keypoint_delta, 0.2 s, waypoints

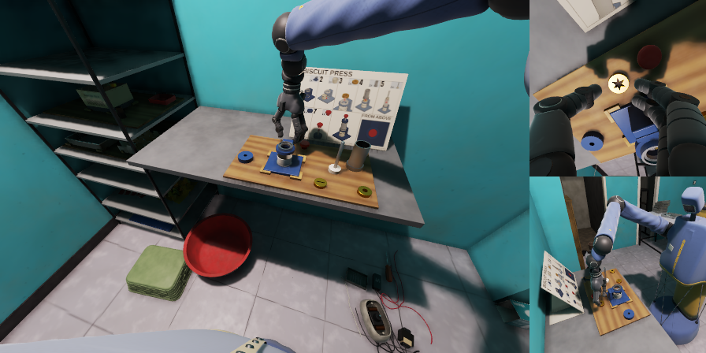R 92 402 680, 0 100 -1, 68 -1 -73, 52, tips 0 -38 176, 15 36 178, -15 36 178. Base. Camera 470, 0 68 74, 100 0 0

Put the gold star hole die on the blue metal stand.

R501519500503500498498501506t500502500i500498500m500498500 B500500500
